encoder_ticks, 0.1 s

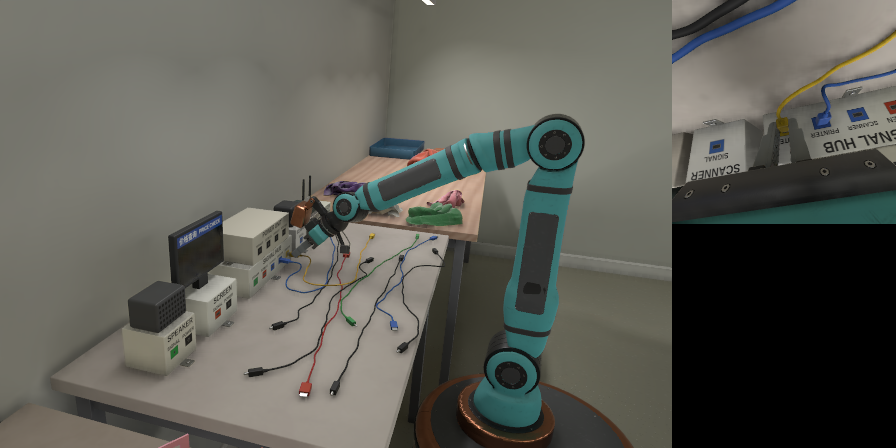R joints -13 -6 125 16 16 -19, 685 161 45, 67 23 -71, -32 95 0, 14. Camera -219 1263 602, 54 -78 -31, -81 -58 4
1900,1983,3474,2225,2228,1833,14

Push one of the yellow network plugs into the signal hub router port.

1899,1992,3467,2224,2226,1834,0
